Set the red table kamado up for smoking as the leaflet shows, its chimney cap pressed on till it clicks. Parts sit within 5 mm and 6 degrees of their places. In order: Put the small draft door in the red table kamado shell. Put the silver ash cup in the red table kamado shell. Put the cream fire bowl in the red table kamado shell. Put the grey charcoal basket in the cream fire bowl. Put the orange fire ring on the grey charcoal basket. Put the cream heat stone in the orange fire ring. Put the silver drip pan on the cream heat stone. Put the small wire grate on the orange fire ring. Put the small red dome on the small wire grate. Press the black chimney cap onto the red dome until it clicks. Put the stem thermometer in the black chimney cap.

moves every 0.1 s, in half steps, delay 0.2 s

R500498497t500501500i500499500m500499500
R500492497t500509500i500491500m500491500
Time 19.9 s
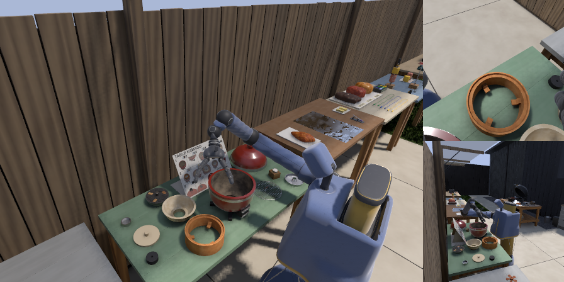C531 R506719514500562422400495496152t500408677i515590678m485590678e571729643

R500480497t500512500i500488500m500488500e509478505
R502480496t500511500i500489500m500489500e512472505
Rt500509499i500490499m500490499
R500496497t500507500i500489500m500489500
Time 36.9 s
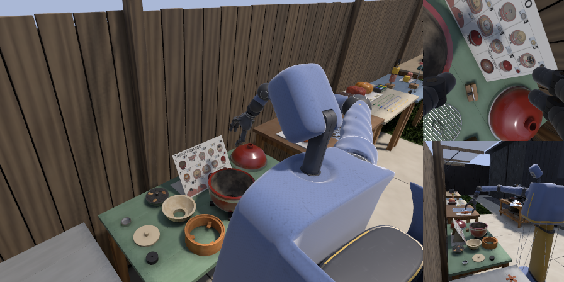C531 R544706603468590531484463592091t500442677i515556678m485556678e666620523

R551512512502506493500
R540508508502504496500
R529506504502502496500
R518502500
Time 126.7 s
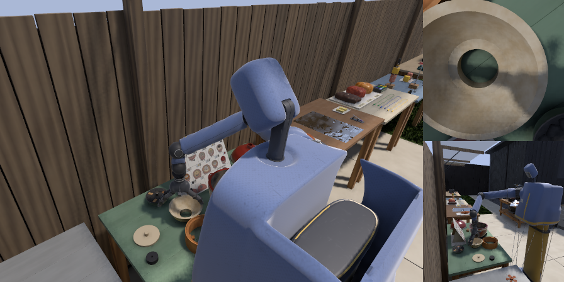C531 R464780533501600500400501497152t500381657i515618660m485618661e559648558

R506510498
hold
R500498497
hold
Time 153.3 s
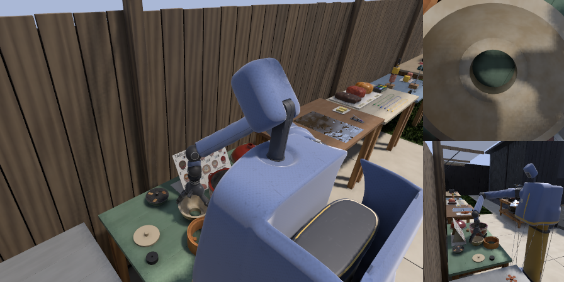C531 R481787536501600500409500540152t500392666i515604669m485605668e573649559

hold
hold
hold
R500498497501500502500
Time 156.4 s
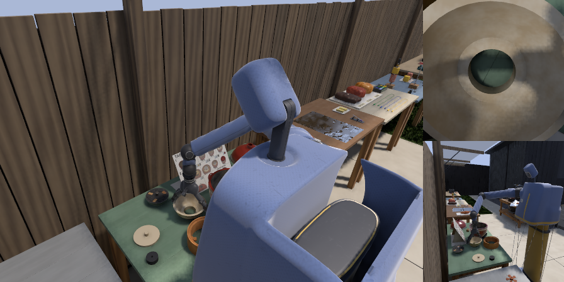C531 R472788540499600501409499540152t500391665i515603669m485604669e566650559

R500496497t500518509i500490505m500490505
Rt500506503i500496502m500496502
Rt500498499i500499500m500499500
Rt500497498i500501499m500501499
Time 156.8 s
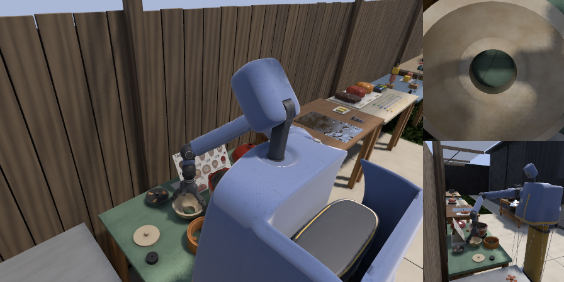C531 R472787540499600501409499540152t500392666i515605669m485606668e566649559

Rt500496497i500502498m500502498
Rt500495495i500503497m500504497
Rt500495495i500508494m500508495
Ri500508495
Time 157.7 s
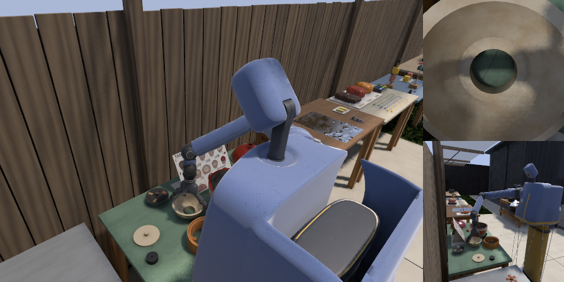C531 R472787540498600501409497540152t500384660i515615662m485614663e567650559

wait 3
R500498497
R500498497499500498500t500505504i500495502m500495503
R500498497t500506505i500495503m500495504
Ri500495504m500495504
R500498497t500505504i500495504m500495504
Rt500505504i500494505m500494505
Rt500505504i500493505m500498501
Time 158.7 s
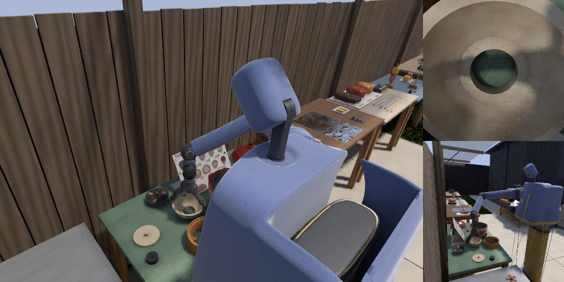C531 R472788540498600501409498541152t500390664i515611665m485609666e567650559

Rt500501500i500498501m500497501
Rt500507504i500494503m500492504
Rt500515507i500488505m500485507
Rt500521510i500483508m500481509
hold
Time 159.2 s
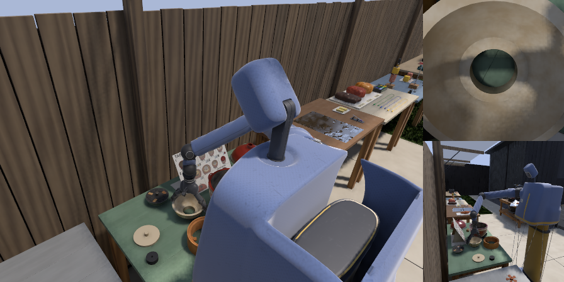C531 R472787540498600501409498541152t500394667i515606668m485607667e567650559

hold
R500500497
hold
R500502497
hold
hold
hold
R500504497
hold
hold
R500506497
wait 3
R500508497
Rt500519509m500481509
hold
hold
R500510497
hold
R502510496
hold
R502512496500500497500
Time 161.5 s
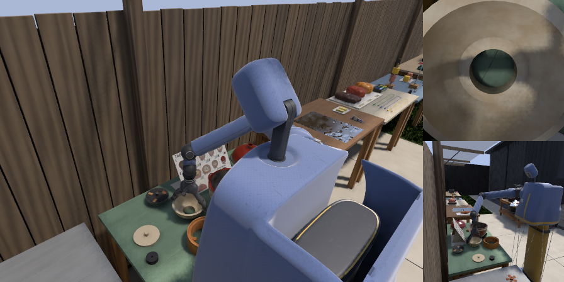C531 R472788540498600501409498541152t500393667i515606668m485606668e567650559

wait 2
R502510496
hold
R502506496
R502504496
R502502496
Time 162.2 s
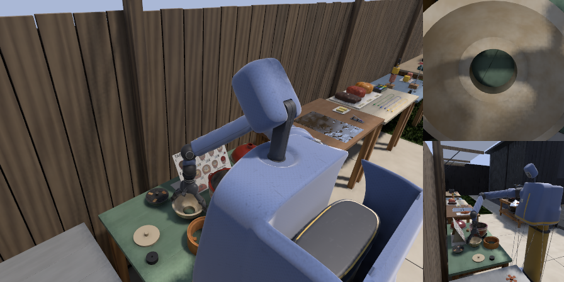C531 R472788540498600501409498541152t500394667i515606668m485606668e567650559

hold
R502500496
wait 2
R500498497
hold
R502496496
hold
R500494497
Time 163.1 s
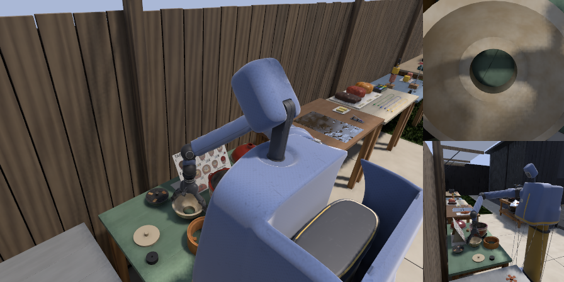C531 R472787540498600501409498541152t500394667i515606668m485606668e567650559

hold
R497492497
Ri500484507m500483508
R499490498
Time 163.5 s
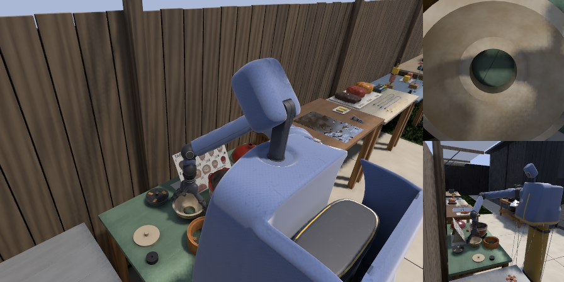C531 R473787540499600501409498541152t500393667i515605668m485606668e567650559

hold
R500490497
R500488497
hold
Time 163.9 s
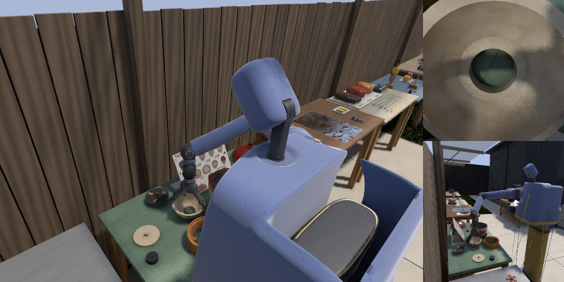C531 R472787540499600501409499541152t500393667i515605668m485606668e567650559

hold
R500492497
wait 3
R500496497
hold
R499498498
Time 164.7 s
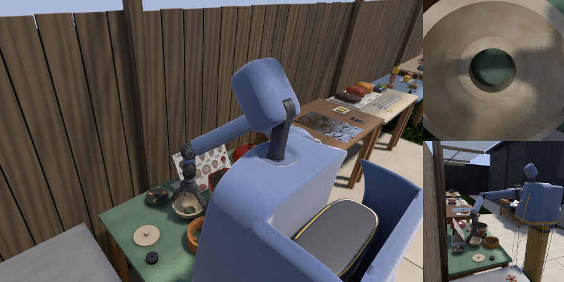C531 R473787540499600501409499541152t500394667i515604669m485605669e567649559

R499500498
Rt500515507i500489505m500489505
Rt500505503i500496502m500496502
Rt500499499i500501499m500501499
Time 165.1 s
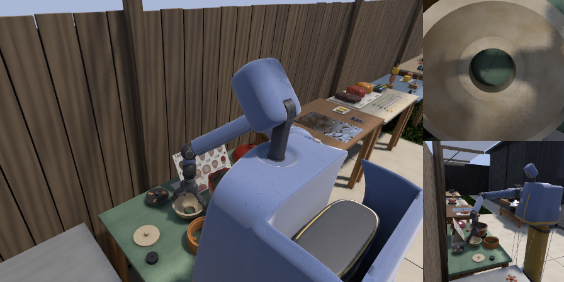C531 R473787540499600501409498541152t500393667i515604669m485605669e567650559

Rt500498498i500502498m500502498
Rt500497497i500504497m500504497
Rt500497497i500505496m500505496
Rt500493494i500508495m500508495
Ri500507496m500507496
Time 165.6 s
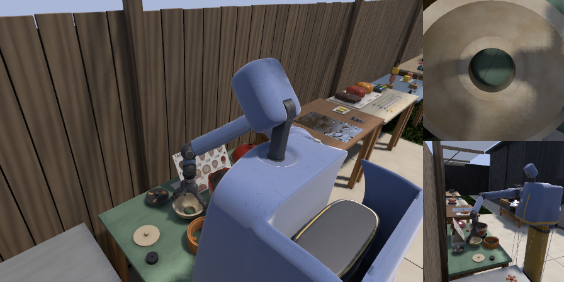C531 R472787540499600501409498541152t500389663i515607666m485608666e567650559

Rt500496497
hold
hold
hold
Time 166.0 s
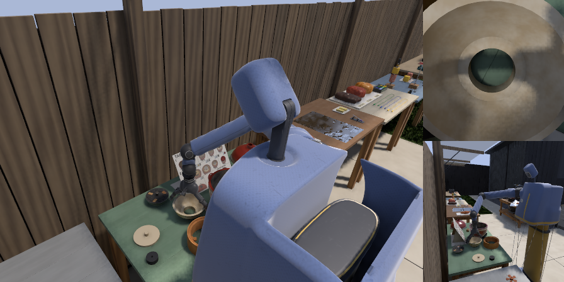C531 R472787540499600501409499541152t500383659i515614662m485615662e567650559

Ri500501499
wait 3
R502502496499500498500
R505504493497500497500
R503502495
hold
Rt500504503i500495503m500495502
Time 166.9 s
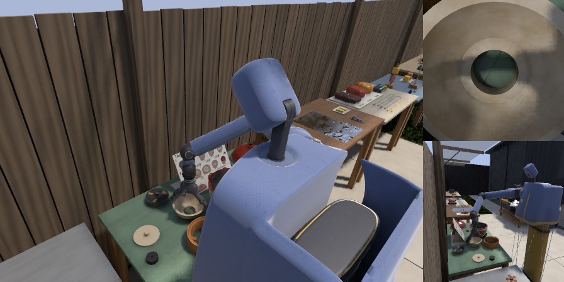C531 R473788539500600499409501540152t500383659i515614662m485615662e566650559

Rt500504504i500494504m500495503
Rt500504504m500495504
Rt500503503i500495504m500495504
Rt500505504i500495504m500494504
Rt500505504i500500499m500498501
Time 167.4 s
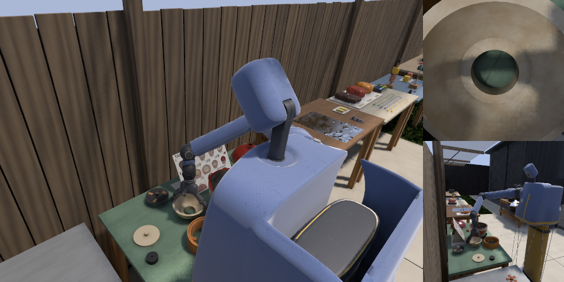C531 R473788539500600499409501540152t500387662i515609665m485611664e566650559

Rt500505504i500501499
Rt500502501
Rt500506503i500492505m500492504
Rt500513506i500484508m500486507
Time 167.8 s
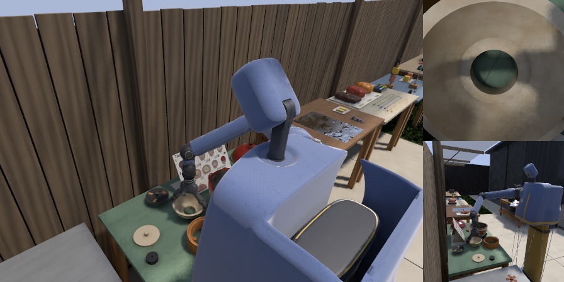C531 R473788539500600499409501540152t500393666i515608667m485608666e566650559

Rt500519509i500481509m500480510
Ri500484508
R502500496
Rm500483508
R502502496
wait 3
R500504497e492500499
hold
R502504496
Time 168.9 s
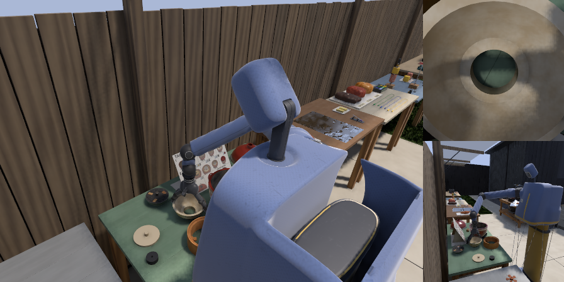C531 R473788539500600500409500540152t500394667i515606668m485607667e566650559

hold
R503506497
Ri500486507m500482509
R502506496
R502508496
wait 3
R502510496
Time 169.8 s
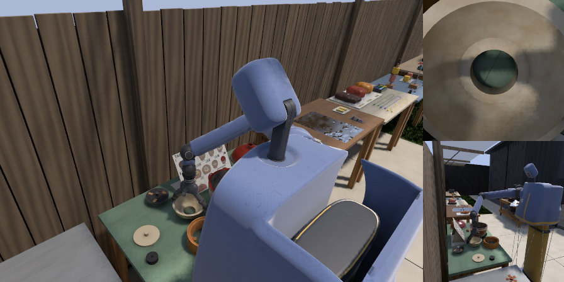C531 R473788539500600500409500540152t500393666i515606668m485607667e566650559

hold
hold
R502512496
hold
Rt500519509i500483508m500484508
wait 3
R502508496
R502506496
R502504496
R502502496
hold
R502500496
hold
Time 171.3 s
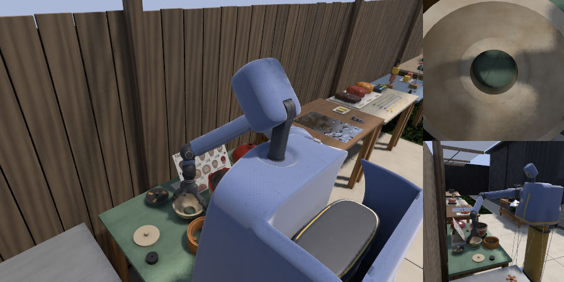C531 R473788539500600500409500540152t500394667i515606668m485607667e566650559

hold
R502498496
hold
R500496497
hold
R502494496
hold
R500492497
hold
R499490498
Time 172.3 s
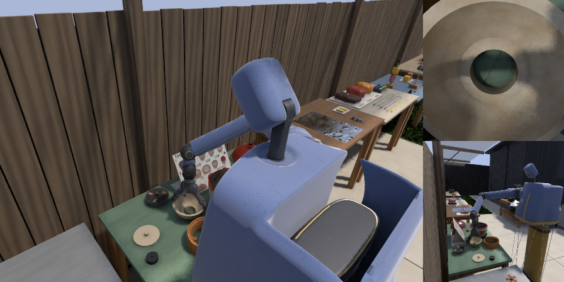C531 R473788539500600500409500540152t500394667i515605668m485606667e566650559

hold
hold
R499488498
hold
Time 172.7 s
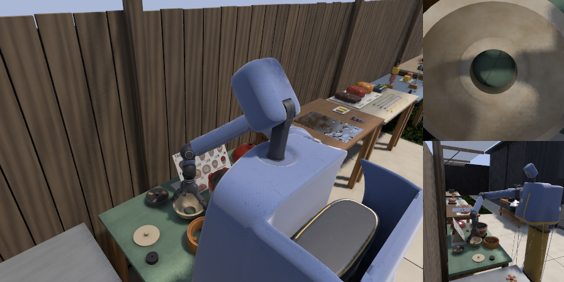C531 R473787539500600500409501540152t500393666i515605668m485606668e566649559

hold
R499490496
R499488496
hold
hold
